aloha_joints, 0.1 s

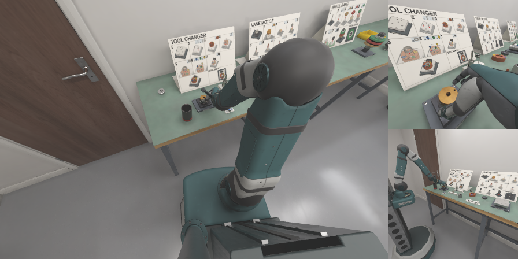R joints -1 13 136 -22 55, 568 43 919, 42 50 -76, 77 -64 1, 47, tips 15 4 125, 15 87 126, 6 44 69. Torso joints 546. Base. Camera 8 166 1483, 52 -5 -85, -10 -99 0
[-0.014, 0.225, 2.376, -0.381, 0.952, 0.48, 0.015, 0.004, 0.125, 0.015, 0.087, 0.126, 0.006, 0.044, 0.069, 0.546, 0.000, 0.000, 0.000]

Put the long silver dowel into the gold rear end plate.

[-0.014, 0.223, 2.376, -0.379, 0.952, 0.47, 0.015, 0.006, 0.125, 0.015, 0.088, 0.126, 0.006, 0.044, 0.073, 0.547, 0.000, 0.000, 0.000]
